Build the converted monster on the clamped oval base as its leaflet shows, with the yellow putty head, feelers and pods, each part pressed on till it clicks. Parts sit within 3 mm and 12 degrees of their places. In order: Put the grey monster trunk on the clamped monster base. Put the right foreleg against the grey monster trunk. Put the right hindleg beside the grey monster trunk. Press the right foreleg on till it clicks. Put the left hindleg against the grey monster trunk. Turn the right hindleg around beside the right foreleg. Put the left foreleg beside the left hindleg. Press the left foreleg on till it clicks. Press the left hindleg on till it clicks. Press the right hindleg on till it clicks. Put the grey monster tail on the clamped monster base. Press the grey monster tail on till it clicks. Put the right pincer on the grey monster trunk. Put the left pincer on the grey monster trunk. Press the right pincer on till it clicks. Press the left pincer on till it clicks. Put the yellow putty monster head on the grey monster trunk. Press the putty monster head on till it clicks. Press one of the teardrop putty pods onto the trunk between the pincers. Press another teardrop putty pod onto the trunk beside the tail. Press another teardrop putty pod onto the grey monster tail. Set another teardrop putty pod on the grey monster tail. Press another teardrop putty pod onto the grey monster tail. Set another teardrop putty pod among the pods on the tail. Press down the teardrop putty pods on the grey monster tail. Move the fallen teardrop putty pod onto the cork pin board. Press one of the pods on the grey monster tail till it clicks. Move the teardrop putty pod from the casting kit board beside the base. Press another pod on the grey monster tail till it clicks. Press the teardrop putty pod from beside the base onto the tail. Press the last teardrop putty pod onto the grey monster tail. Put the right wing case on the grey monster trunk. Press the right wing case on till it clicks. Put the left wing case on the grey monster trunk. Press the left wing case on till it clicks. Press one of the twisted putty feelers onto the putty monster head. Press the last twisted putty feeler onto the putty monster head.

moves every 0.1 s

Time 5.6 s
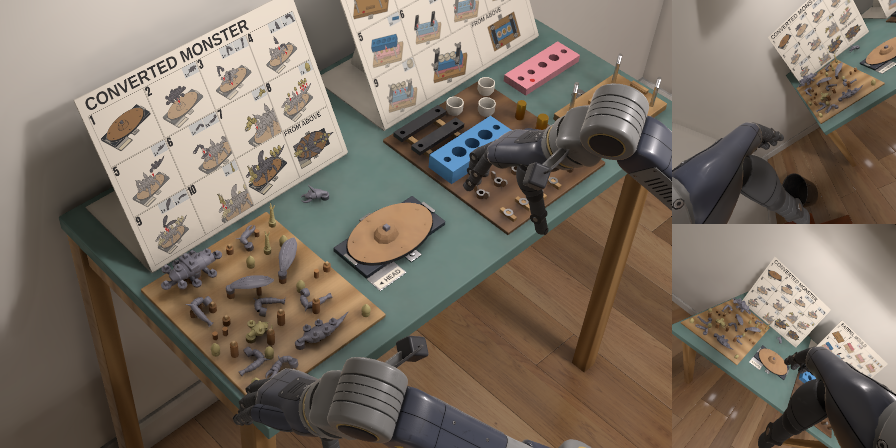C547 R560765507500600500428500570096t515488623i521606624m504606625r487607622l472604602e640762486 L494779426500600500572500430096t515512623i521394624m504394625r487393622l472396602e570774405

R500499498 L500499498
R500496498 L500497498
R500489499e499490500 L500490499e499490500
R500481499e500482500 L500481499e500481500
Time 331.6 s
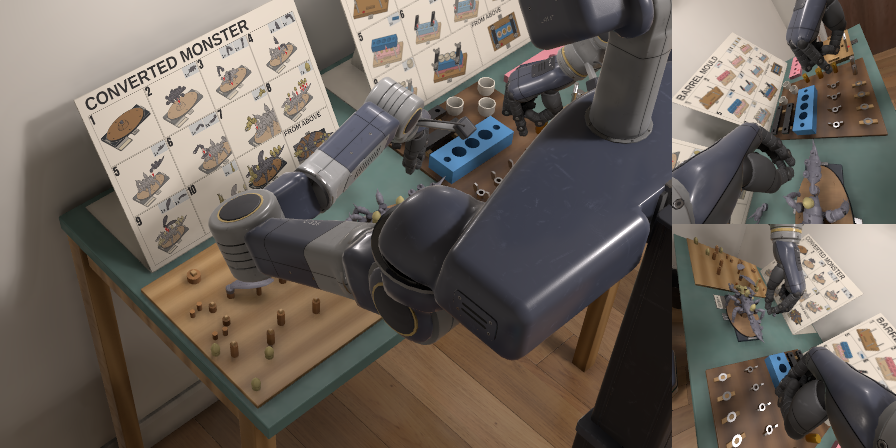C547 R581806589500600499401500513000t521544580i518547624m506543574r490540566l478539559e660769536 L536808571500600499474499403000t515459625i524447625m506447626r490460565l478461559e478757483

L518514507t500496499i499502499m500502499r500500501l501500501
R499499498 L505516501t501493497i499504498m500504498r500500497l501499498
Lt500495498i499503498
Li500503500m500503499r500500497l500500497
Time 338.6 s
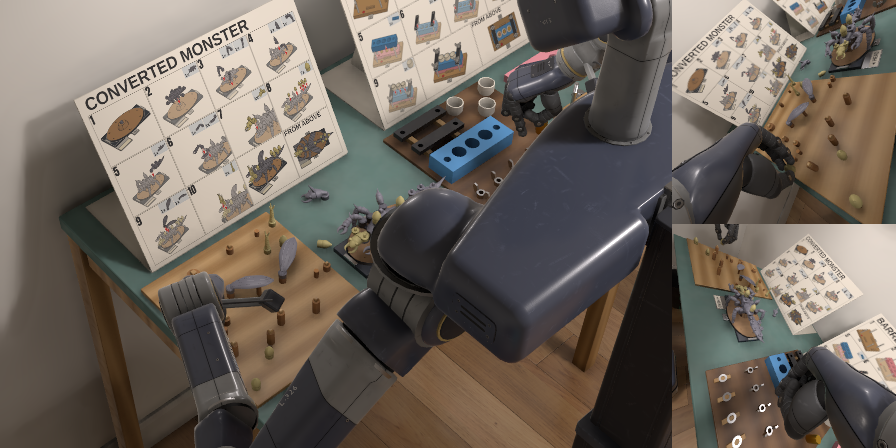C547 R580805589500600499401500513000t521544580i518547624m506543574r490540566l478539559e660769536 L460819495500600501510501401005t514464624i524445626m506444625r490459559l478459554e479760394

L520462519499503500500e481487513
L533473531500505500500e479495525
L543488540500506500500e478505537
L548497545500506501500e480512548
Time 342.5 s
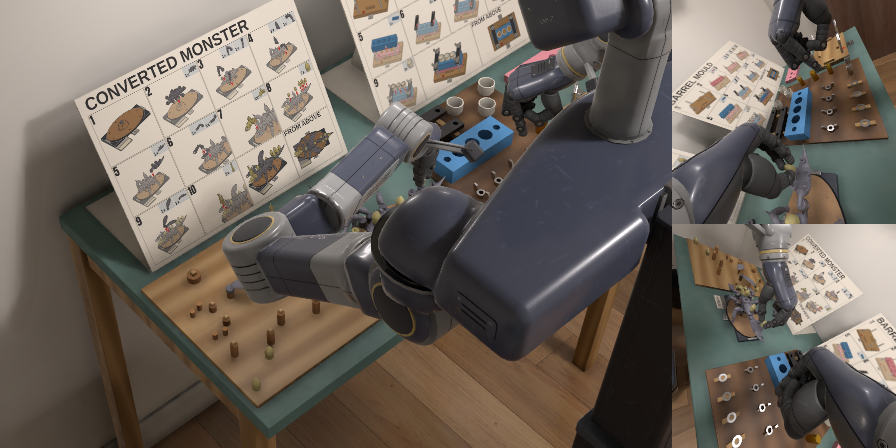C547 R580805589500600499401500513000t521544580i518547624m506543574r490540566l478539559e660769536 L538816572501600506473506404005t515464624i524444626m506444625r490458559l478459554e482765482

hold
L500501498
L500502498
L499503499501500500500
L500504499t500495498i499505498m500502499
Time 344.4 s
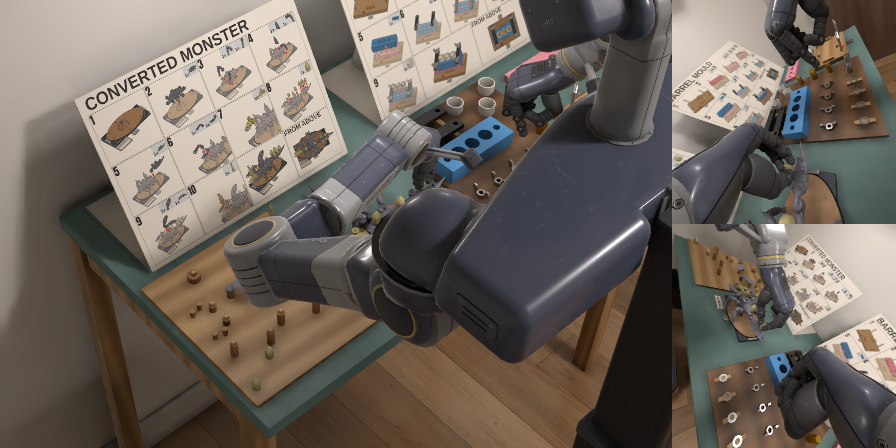C547 R581805589500600500401500513000t521544580i518547624m506543574r490540566l478539559e660769536 L538818572501600508473508404002t514462623i525446625m505447624r490457557l478458552e482766481

L499509498
L499506498
L500502498
L500499498
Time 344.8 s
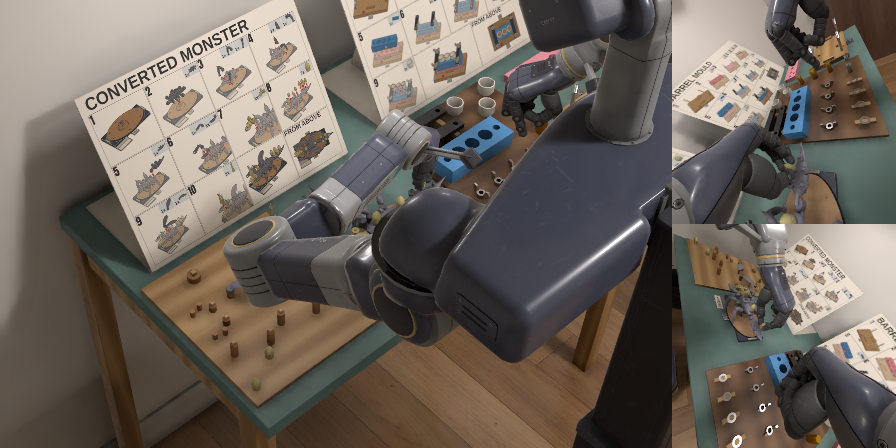C547 R580806589500600499401500513000t521544580i518547624m506543574r490540566l478539559e660769536 L538818572501600507473507404003t515462623i524444626m506446624r489457557l478458551e482766481

L500496498
hold
Lt501488496
Lt501487495i498510496m499507496
Lt501487496
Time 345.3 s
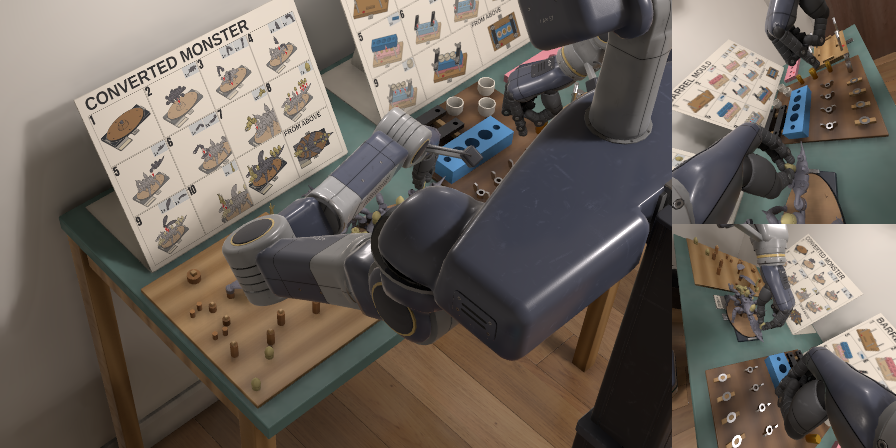C547 R580805589500600499401500513000t521544580i518547624m506543574r490540566l478539559e660769536 L538818572501600507473507404003t515462623i524444626m506446625r489457557l478458551e482766481

Lt501490497i498508497m500505497
Lt501497499i499502499m500502499
Lt500501500i499498501m501499501
Lt500502500i499497500m500497500
Lt500503500i500496500m500496500
Lt500504500i500496500m500495500
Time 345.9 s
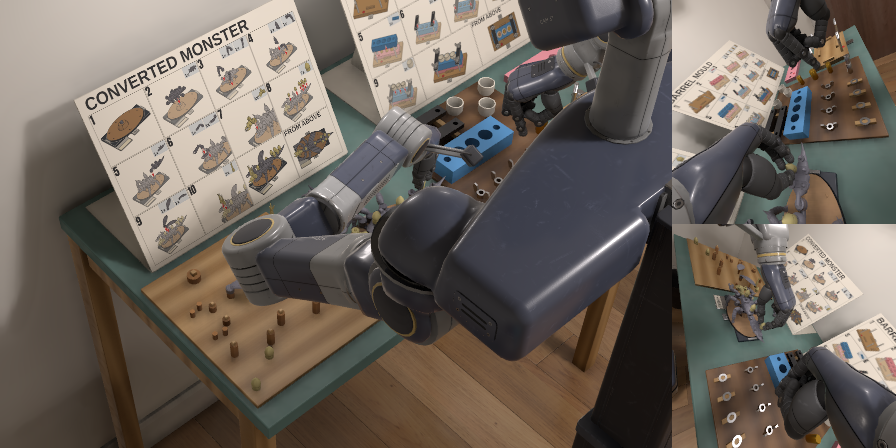C547 R581805589500600499401500513000t521544580i518547624m506543574r490540566l478539559e660769536 L538817572501600507473507404007t515464624i524441626m506443625r489457557l478458551e482766481

Lt500503500i500495500m500495500r500500501l500500501
Lt500502500r500500503l500502504
Lt500502500i500499499m500498500r500502506l500501503
L500499499t500502501r500501503l501502505
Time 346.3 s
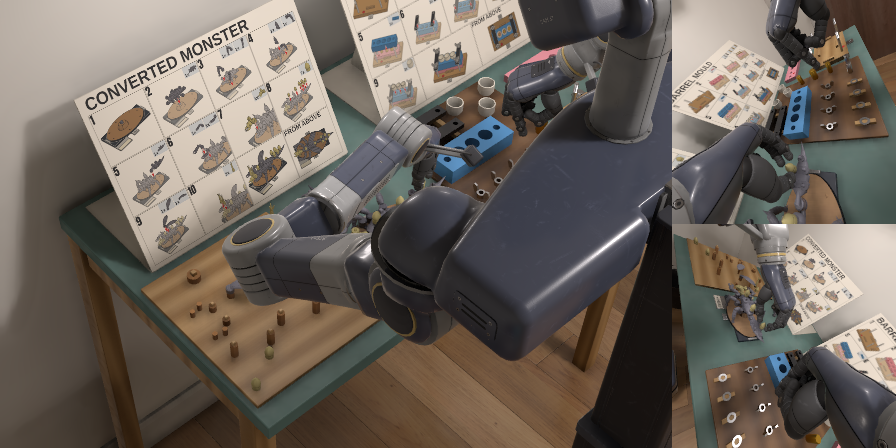C547 R580806589500600499401500513000t521544580i518547624m506543574r490540566l478539559e660769536 L538817572501600507473507404015t515467624i524437626m506438625r490458560l478460554e482766481

Lr500500502l500500503
Lr501502503
Lr501502504l501500502
L500497498r500501503l501500501
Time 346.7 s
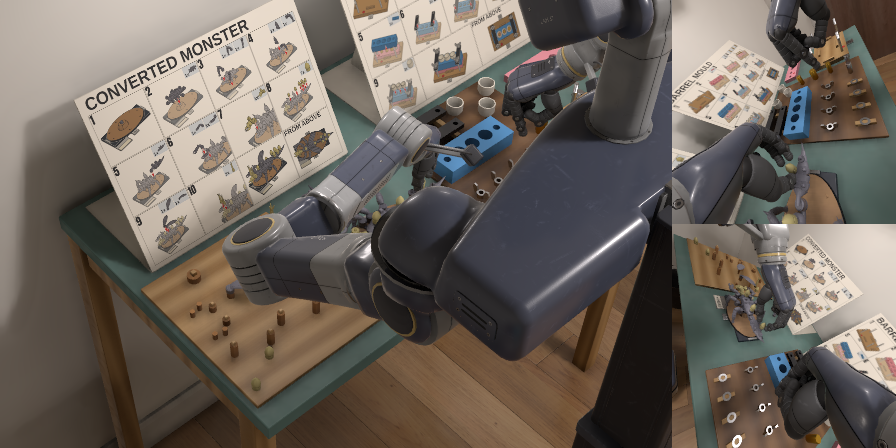C547 R580806589500600499401500513000t521544580i518547624m506543574r490540566l478539559e660769536 L538817572501600507473507404016t515469625i524437625m506438625r490460565l478460558e482766481

L500493498r500500502l501501502
L500486499
L499481498
L494481490499499500500
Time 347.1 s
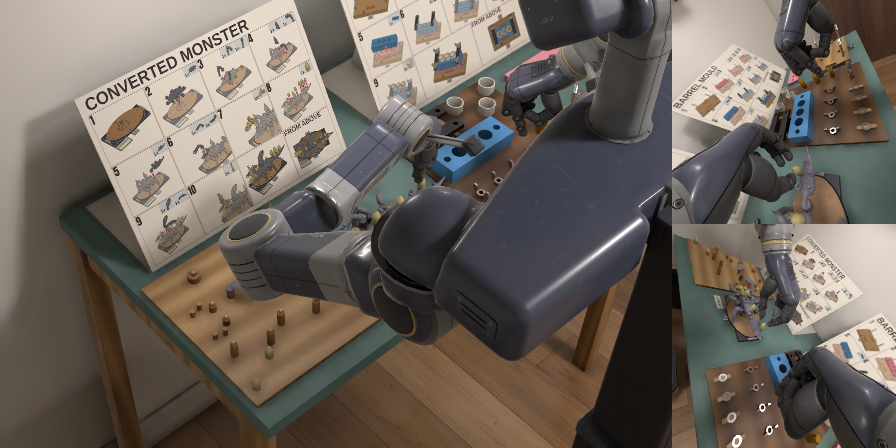C547 R581806589500600499401500513000t521544580i518547624m506543574r490540566l478539559e660769536 L538811572501600507473507404016t515469625i524437625m506438625r490460566l479461560e481764482

L487484480499497500500e485496487
L477490467499495499500e480502472
L470496456499493499500e478509458
L466499450498491499500e480511450
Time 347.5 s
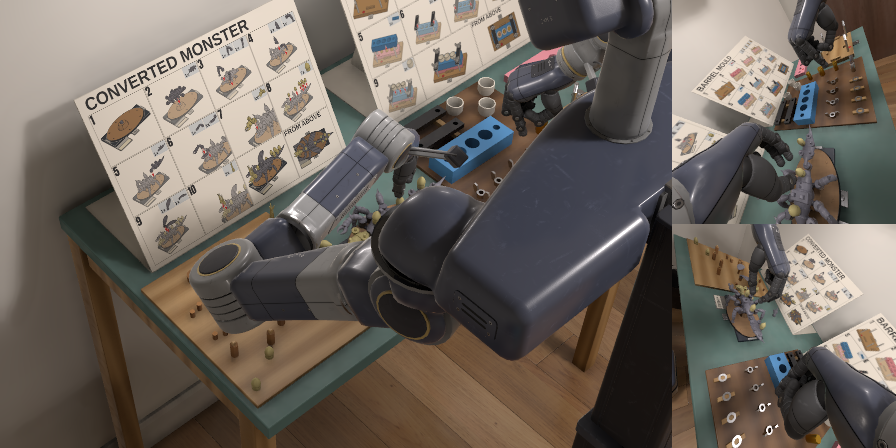C547 R580806589500600499401500513000t521544580i518547624m506543574r490540566l478539559e660769536 L527808556501600506482506402016t515469625i524437625m506438625r490460566l479461560e473765469

L465500448497491500500e484510447
L465500448497491500500e487507444
L465501448498491500500e490504441
L464501448498491500500e494500439
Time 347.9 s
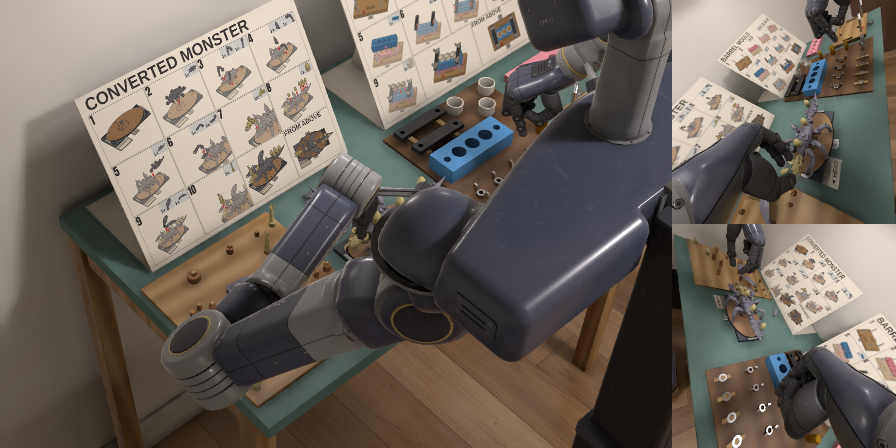C547 R581806589500600499401500513000t521544580i518547624m506543574r490540566l478539559e660769536 L512808534501600504496504400016t515469625i524437625m506438625r490460566l479461560e467769444

L465500448497492500500e498495438
L465500448497492500500e502490437
L464500448497491500500e507486436
L464500448497491500500e511481436
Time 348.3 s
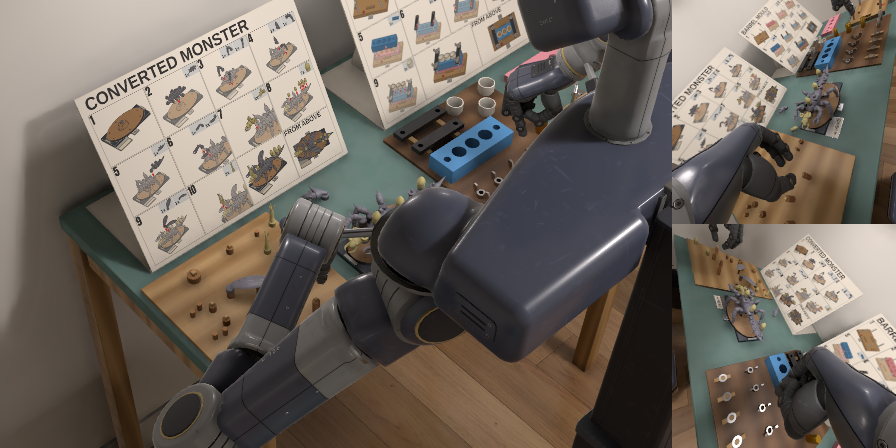C547 R580805589500600499401500513000t521544580i518547624m506543574r490540566l478539559e660769536 L497807512501600501509501400016t515469625i524437625m506438625r490460566l479461560e469765416

L464500448497491500500e516476438
L464501448497491500500e521472441
L465501449498492500500e526469447
L468507452498492500500e528471454
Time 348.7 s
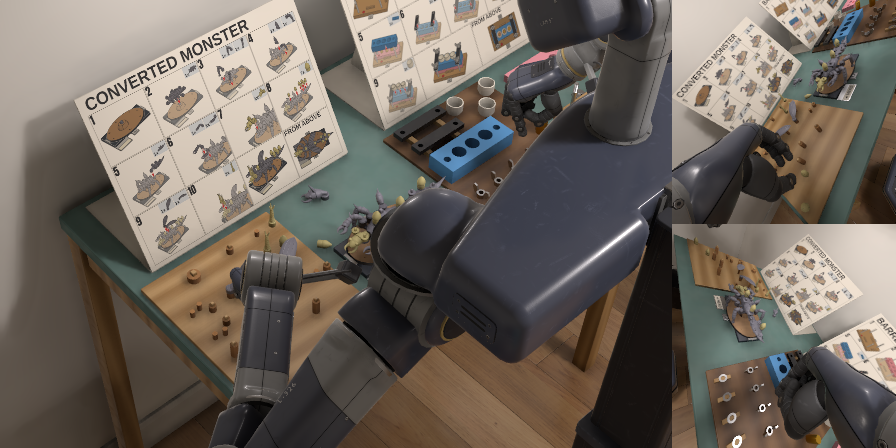C547 R580805589500600499401500513000t521544580i518547624m506543574r490540566l478539559e660769536 L481808490501600498522498402016t515469625i524437625m506438625r490460566l479461560e479754389

L472514459498493500500e526479466
L482525475498496500500e518497484
L494533490499498500500e511511497
L500529498
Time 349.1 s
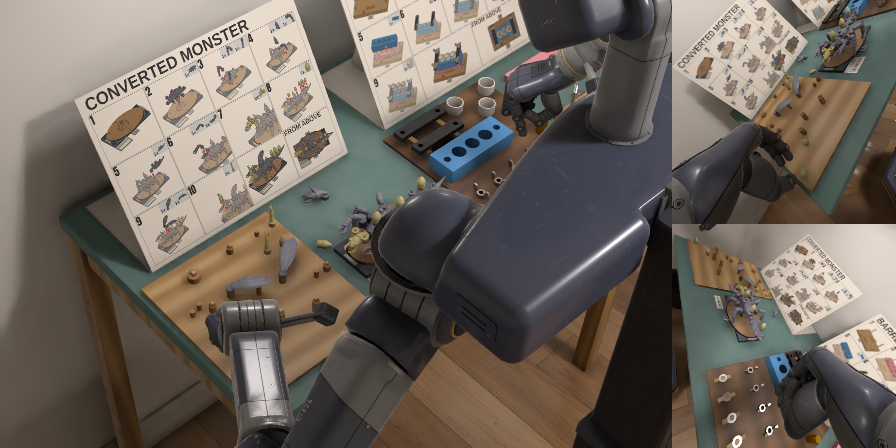C547 R580805589500600500401500513000t521544580i518547624m506543574r490540566l478539559e660769536 L475820480502600496527496404016t515469625i524437625m506438625r490460566l479461560e487751381

L500519500
L501509500
hold
hold
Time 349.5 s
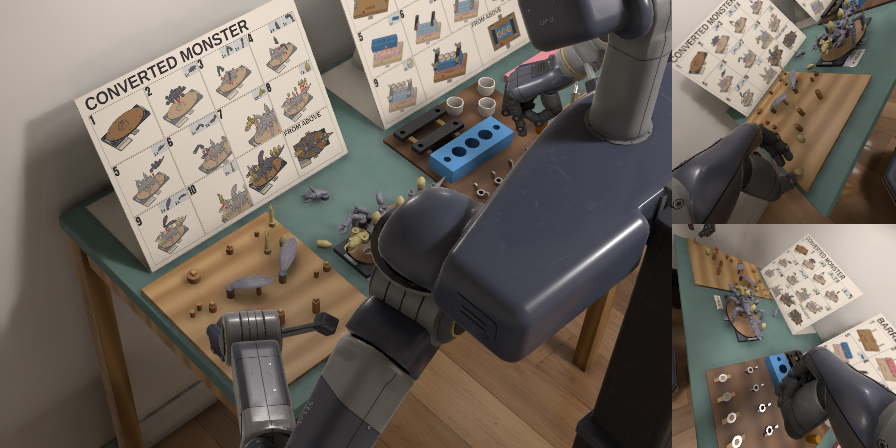C547 R580805589500600500401500513000t521544580i518547624m506543574r490540566l478539559e660769536 L475823480501600496527496404016t515469625i524437625m506438625r490460566l479461560e488754381

hold
L500500499
hold
L501503499
L502508499e499501501
L502512499e497500501
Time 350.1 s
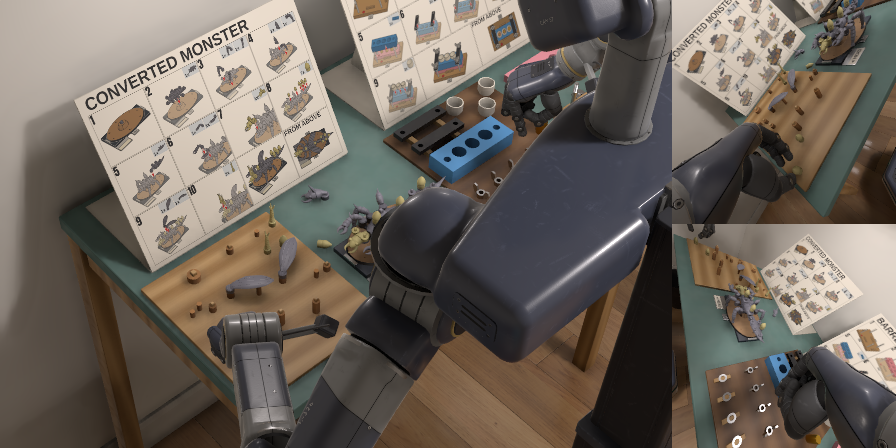C547 R580805589500600499401500513000t521544580i518547624m506543574r490540566l478539559e660769536 L475825480501600496527496404016t515469625i524437625m506438625r490460566l479461560e488754382

L502513499e496500502
L501511499e498502502
L501508499e500502501
L500506499e500501500
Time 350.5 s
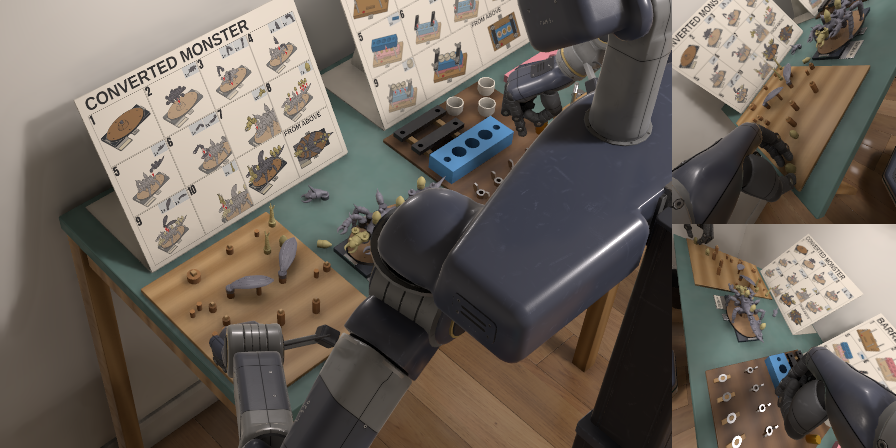C547 R580805589500600499401500513000t521544580i518547624m506543574r490540566l478539559e660769536 L476830480501600496527496404016t515469625i524437625m506438625r490460566l479461560e487755383

L500502499e500501500
hold
hold
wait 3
L501500500
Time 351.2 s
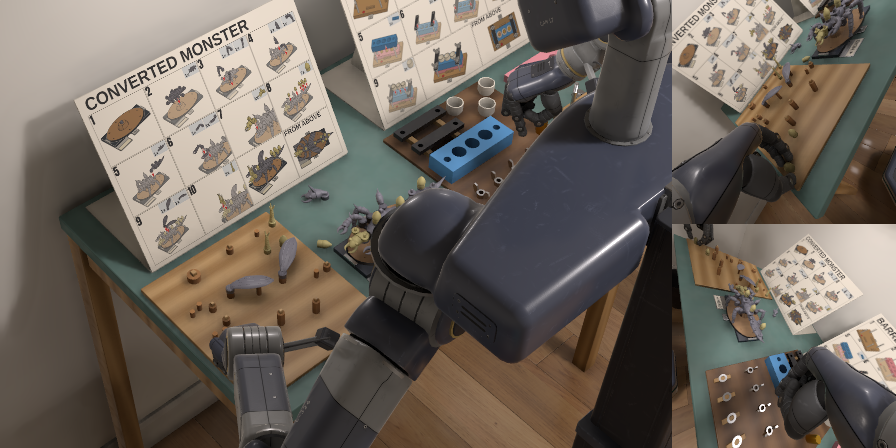C547 R580805589500600500401500513000t521544580i518547624m506543574r490540566l478539559e660769536 L475831480501600496527496404016t515469625i524437625m506438625r490460566l479461560e487755383

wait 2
L501500499
hold
Lt500495500i500503500m500504500
Lt500494500i500504500
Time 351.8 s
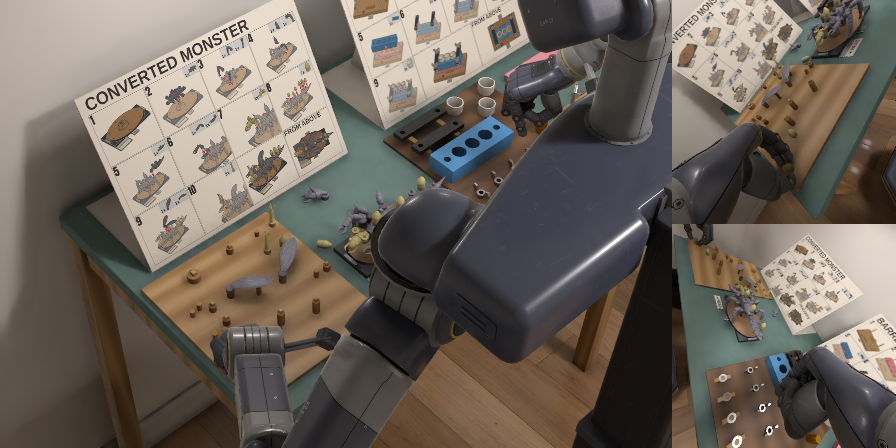C547 R580805589500600500401500513000t521544580i518547624m506543574r490540566l478539559e660769536 L476831480501600496527496404015t515468625i524438625m506439625r490460566l479461560e487755383

Lt500494500m500505500
Lt500494500i500504500m500505500
Lt500500499i500504500m500499500
Lt500500499i499503500m500499499
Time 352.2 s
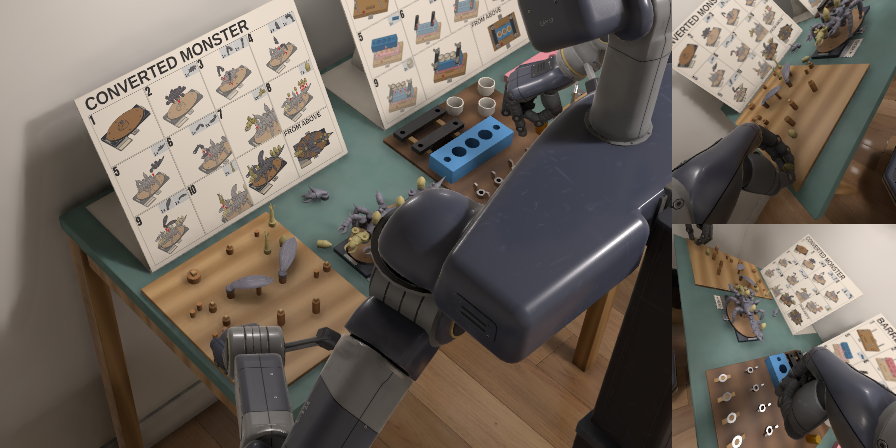C547 R580805589500600500401500513000t521544580i518547624m506543574r490540566l478539559e660769536 L476831480501600496527496404008t515465625i524442626m506442626r490460566l479461560e487755383

Lt501492497i499501499m500503498r500499499l500500499
Lt501491498r500500498l500500498
R501499498500501500500 Lr500500497l500500497
R502499494500505500500 Lt500494499i499502499r500500497
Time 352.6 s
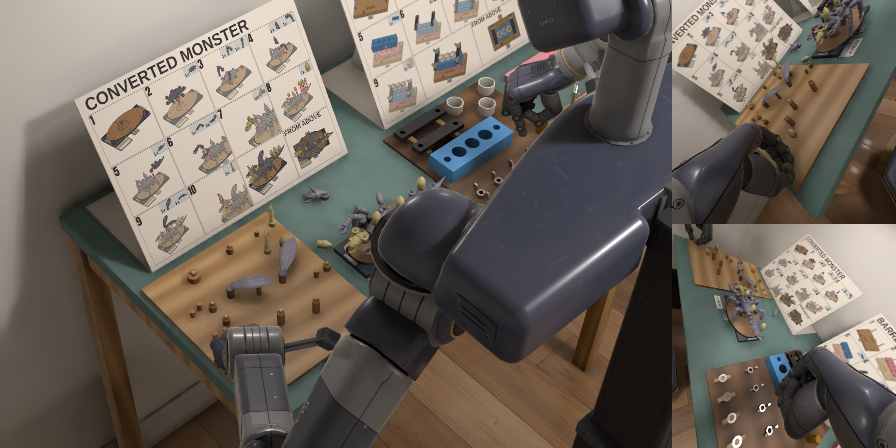C547 R580805589500600499401500514000t521544580i518547624m506543574r490540566l478539559e660769536 L476831480501600496527496404007t515463624i524441625m506441625r490460564l479461558e487755383

R502498491500508500500 Lm500504499l500499498
R502498490500509500500 L501498499r500499498
R502498491501509500500e508495490
R501498493501508500500e525462503 L500497499
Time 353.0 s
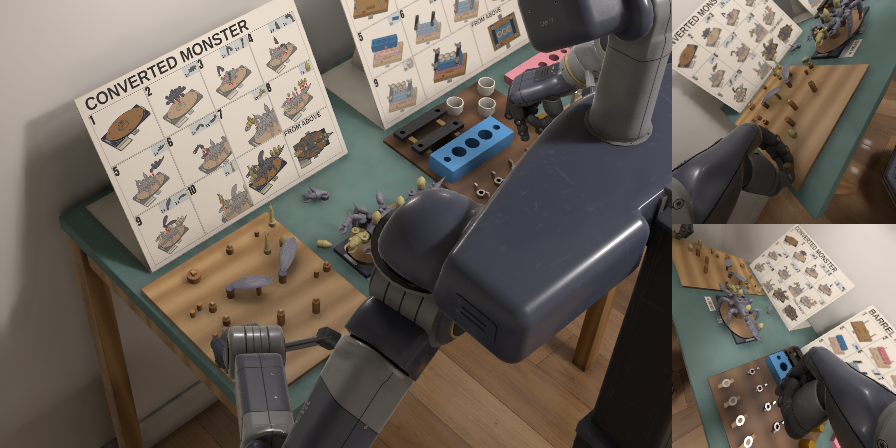C547 R581805585500600500404500527000t521544580i518547624m506543574r490540566l478539559e662770531 L476830480501600496527496404007t515464625i523441625m506442626r491459561l478460556e487755383

R503499492500508500500e535432514 L500497500
R504500491499508500500e527433514 L501497500
R504499489500511501500e516443509 L501495500
R505498484500516500500e512443506 L500490499
